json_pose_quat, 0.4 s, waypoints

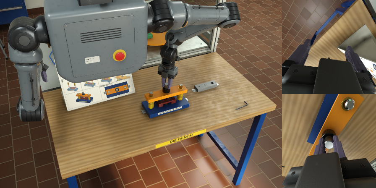R 221 -376 156, 0 0 -100, 71 70 0, 24. L 380 299 195, 0 0 -100, 63 -77 0, 94. Base. Camera -938 119 1144, 73 -22 -64, -29 -96 0
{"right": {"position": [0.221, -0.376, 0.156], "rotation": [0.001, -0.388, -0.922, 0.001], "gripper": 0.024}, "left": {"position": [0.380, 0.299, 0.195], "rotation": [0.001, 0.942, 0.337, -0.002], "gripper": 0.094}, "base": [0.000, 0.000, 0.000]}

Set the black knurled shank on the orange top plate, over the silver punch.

{"right": {"position": [0.220, -0.375, 0.156], "rotation": [0.001, -0.728, -0.686, 0.002], "gripper": 0.001}, "left": {"position": [0.380, 0.300, 0.195]}}
